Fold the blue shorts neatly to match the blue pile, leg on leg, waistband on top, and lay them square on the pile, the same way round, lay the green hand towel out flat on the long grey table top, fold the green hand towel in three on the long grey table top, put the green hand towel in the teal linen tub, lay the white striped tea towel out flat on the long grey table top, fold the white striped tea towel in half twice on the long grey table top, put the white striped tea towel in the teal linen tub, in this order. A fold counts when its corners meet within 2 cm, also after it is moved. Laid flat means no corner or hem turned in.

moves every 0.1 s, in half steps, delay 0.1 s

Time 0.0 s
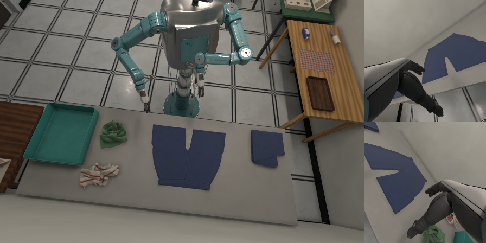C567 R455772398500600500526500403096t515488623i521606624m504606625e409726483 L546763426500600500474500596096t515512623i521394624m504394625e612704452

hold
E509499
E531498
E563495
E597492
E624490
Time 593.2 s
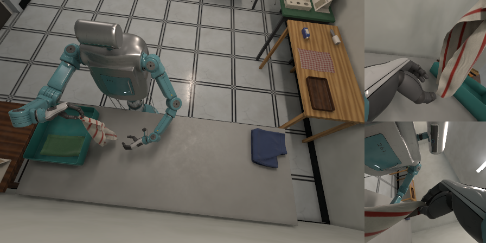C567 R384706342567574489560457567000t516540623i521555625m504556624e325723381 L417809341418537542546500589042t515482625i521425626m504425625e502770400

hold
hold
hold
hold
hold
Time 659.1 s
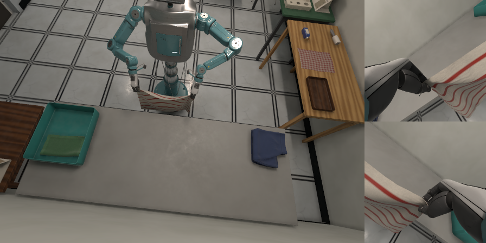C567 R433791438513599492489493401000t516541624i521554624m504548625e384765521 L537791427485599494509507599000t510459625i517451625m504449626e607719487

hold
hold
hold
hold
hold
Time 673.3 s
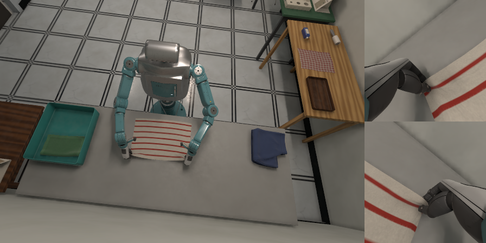C567 R420842322516598516491517402000t516541624i521554624m504548625e401795410 L527842312488598518511483598000t510459625i517451625m504449626e570783391

R500504496506500499500 L500504496506500499500
R500502496
hold
hold
hold
hold
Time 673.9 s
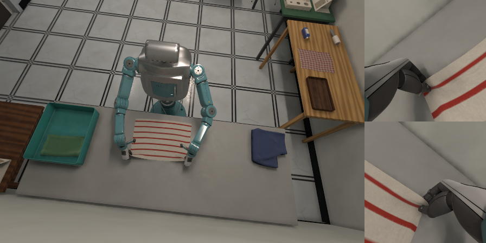C567 R420843321516597519492521403000t516541624i521554624m504548625e403793408 L527843311488597521511480597000t510459625i517451625m504449626e567782390

R498502500 L502502498502500500500
R496502500 L504502498
R496502500502500500500 L504500498502502500500
R496500498 L504500498
R498500498 L504500498502500500500
R498500498 L504502498
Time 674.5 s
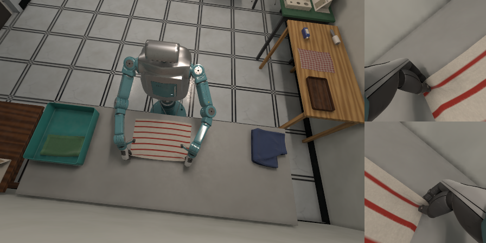C567 R419844321516597520492521403000t516541624i521554624m504548625e403792407 L528843311489597523512478597000t510459625i517451625m504449626e566782389

R496500500502498500500 L504500498502500500500
R496500500
hold
L502502500
hold
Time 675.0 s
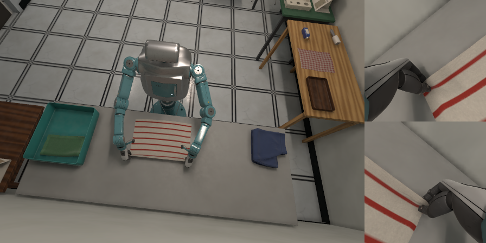C567 R419844321516596521492522403000t516541624i521554624m504548625e403791407 L529843310489596524511477597000t510459625i517451625m504449626e565781389

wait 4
L500500502
hold
hold
hold
R500500496t501515495i499491497m501497498 L500500498t506480493i502512495m500507496
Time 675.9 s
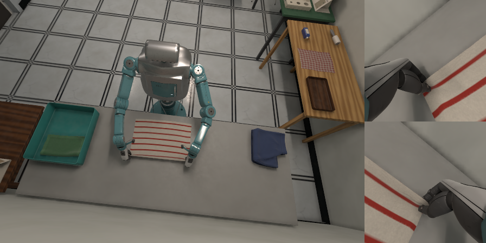C567 R419844321516596521492522403000t516541624i521554624m504548625e403791407 L529844310489596524512477597000t510459625i517451625m504449626e565781389

R499500494500500502500t500507498i499496499m501501499 L500500496t505488496i503507497m500504497
R499498494t499496500i500503500m500509500 L499500494498500498500t505502499i503495500m500496499
R499500494498500502500t499496500i500501500m500507500 L499498494t504500499i502496500m501499499
R499498494496502502500t499489501i500507501m500513501 L497498494498500498500t504505499i501490500m501494499
R499498494t500494501i500504501m500505501 L497498494498500498500t503503500i500494501m500498500
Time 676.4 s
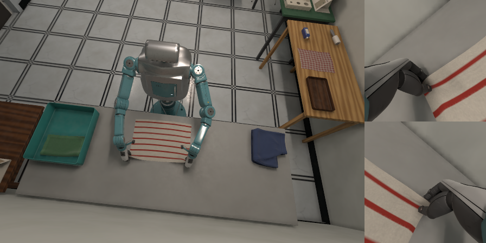C567 R418843320514597520492521403003t515538624i521556625m504556625e404790406 L529843309490597523511478597000t514460624i521447625m504446625e564781388

R499498494496500502500t500492500i500507500m500508500 L499498494496500498500t502508500i500491500m500493500
R499498494t500498500i500502500m500501500 L499498494496500498500t500504500i500497500m500497500
R499498494496500502500t500494500i500507500m500506500 L499498494496500498500t499507500i500494500m500492500
R499496494496500504500t500498500i500502500m500502500 L499498494496500498500t499502500i500498500m500497500
R501496494494500505500t500493500i500507500m500507500 L499494492494500499500t500507500i500494500m500493500
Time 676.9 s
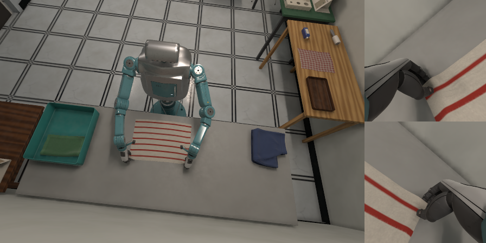C567 R418843318513598517491518402021t515529624i521565625m504565625e405790406 L529843307491598520511481598016t515469624i521437625m504438625e563781388

R501492494494500503500t500498500i500501500m500502500 L499492492494500499500t500503500i500498500m500498500
R499490494494500503500t500493500i500506500m500506500 L497488494492500499500t500507500i500493500m500493500
R499486492492500503500t500498500i500502500m500501500 L499486494492500499500t500502500i500498500m500498500
R499484494492500503500t500493500i500507500m500506500 L499486494492500499500t500507500i500493500m500493500
R499484494492500503500t500498500i500502500m500502500 L499484494492500499500t500503500i500498500m500498500
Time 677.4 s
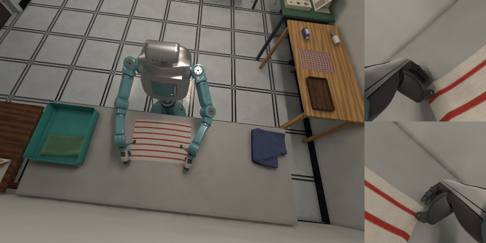C567 R418840316510599511491512401033t515523624i521571625m504571625e404791406 L528840305492599513511488599029t515475624i521431625m504431625e565781388

R499486494492500503500t500494500i500506500m500506500 L500484496492498499500t500507500i500493500m500493500
R500486496494500503500 L500486496494498499500t500506500i500494500m500494500
R500490498496500502500 L500492496496500498500
hold
hold
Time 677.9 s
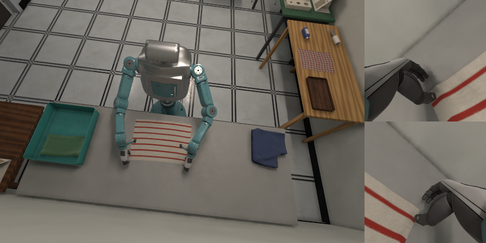C567 R418837315507600506490507401045t515517624i521577626m504577625e403792407 L528837304494599508510493599045t515483624i521423625m504423625e567780389

L500500500
L500498502
R502494500500498500500 L497492506500506500500
R504488502498496498500i500499500 L495484513498512500500i500501500m500501500
R504480504496494498500 L490474521494520501500
R505478506496492500500t500501500m500499500 L487468529494526501500t500499500i499500500
R506474503494488501500 L485464534494530501500i500501500e542488514
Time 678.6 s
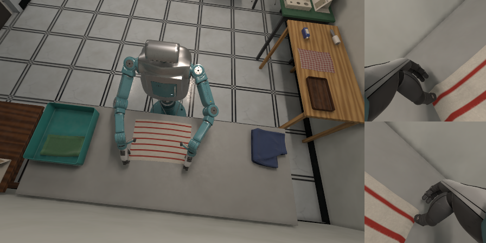C567 R419835315508600505493505400046t515517624i521577626m504577625e402792408 L527834306494600506518495598045t515483624i521423625m504423625e571780390

R509474505494486499500 L483464536494532501500i500500501
R509476505494486499500i500499500m500499500 L482466538494534501500t500496500i500503500m500502500
R509480505496486500500 L480470542494534501500t500499500i500501500m500501500
R511486505496486500500 L482480542496534500500
R511490505496486500500t500501500i500499500 L480488542498536500500
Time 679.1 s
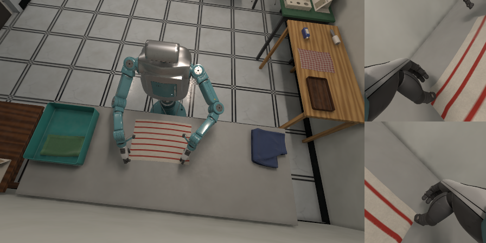C567 R420828316507600501505500400044t515517624i521576626m504576625e399793409 L523825316495600501546501589041t515481624i521425626m504425625e581778394

R511496507496484500500 L478494542498536502500
R511498507498484500500 L478498544498534502500
R511500507498484502500 L476500547498534500500
R513500507498482502500i500499500 L477500548500534500500i500501500
R513502507498482502500t500501500m500499500 L475500551500534500500m500501500
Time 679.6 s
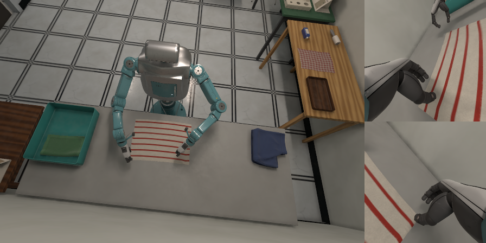C567 R423827318507600499517498402042t515518624i521575626m504576625e397793410 L518823327495600500569504572042t515481624i521425626m504425625e585778397

R513500507498482502500 L475500551498534500500
R513500507498482504500 L473500551498536500500
R513500507498482504500 L473500553500536500500
R515500509498482504500 L473500553500534500500
R515500509498482504500 L473500553500534500500e502498502
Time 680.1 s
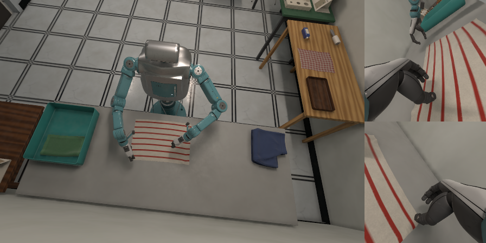C567 R426827320504600498534497406041t515519624i521574626m504575625e397793411 L511823340495600500589504546041t515482624i521425626m504426625e587779399

R515500509498480504500 L471500553500534502500
R515500509498480504500 L471500553498534502500i500501500
R515500509500482504500 L471502555498536500500t500499500
R515500509500482502500 L471500553498536500500
R515500509498482502500 L469502551500534500500
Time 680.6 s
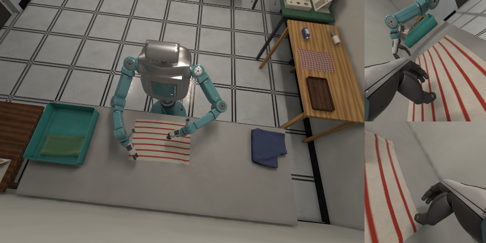C567 R431827322500600497551497414041t515519624i521574626m504575625e397793410 L503823356495600500599505513041t515481624i521426626m504426625e586780399

R515502509498482502500i500499500 L469504553500534500500
R515502509498482504500t500501500m500499500 L471506553500534498500
R515502511498482504500 L469506553500534498500
R517504510498482502500 L467510553498534498500
R517506510500480502500 L467512553498534498500
